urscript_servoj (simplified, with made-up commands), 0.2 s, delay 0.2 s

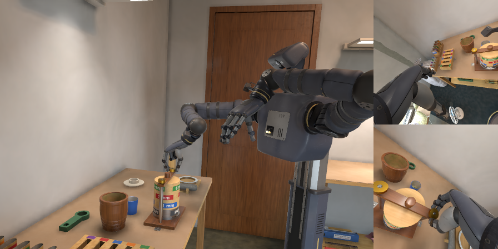R joints 83 44 -95 119 49 -102 118, 486 -204 189, 0 0 -100, 73 -69 0, 22, tips 14 27 124, 24 64 125, 6 64 125, -10 43 56, -22 42 51. L joints 115 50 -88 136 81 -91 85, 400 143 383, 0 0 -100, -100 0 0, 96, tips 15 12 123, 21 -106 124, 4 -106 125, -13 -107 122, -28 -104 102. Torso joints 747. Base. Camera 914 846 528, -42 -90 -12, -91 42 4
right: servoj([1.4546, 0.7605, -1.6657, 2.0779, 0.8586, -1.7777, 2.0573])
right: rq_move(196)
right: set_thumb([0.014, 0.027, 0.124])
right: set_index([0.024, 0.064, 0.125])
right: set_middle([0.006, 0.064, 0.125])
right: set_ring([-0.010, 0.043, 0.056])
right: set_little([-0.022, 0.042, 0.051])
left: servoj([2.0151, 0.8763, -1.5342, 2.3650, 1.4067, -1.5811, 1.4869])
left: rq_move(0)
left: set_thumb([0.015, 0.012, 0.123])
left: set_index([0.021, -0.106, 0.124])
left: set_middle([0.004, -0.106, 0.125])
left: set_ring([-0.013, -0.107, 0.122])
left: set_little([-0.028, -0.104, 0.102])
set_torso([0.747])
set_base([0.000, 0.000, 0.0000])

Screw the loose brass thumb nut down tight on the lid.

right: servoj([1.4931, 0.9484, -1.7225, 2.1753, 0.7696, -1.3781, 1.5576])
right: rq_move(166)
right: set_thumb([0.015, 0.020, 0.124])
right: set_index([0.023, 0.072, 0.125])
right: set_middle([0.007, 0.072, 0.126])
right: set_ring([-0.010, 0.042, 0.057])
right: set_little([-0.022, 0.041, 0.052])
left: servoj([2.0145, 0.8740, -1.5350, 2.3664, 1.4051, -1.5815, 1.4903])
set_base([0.000, 0.000, 0.0006])
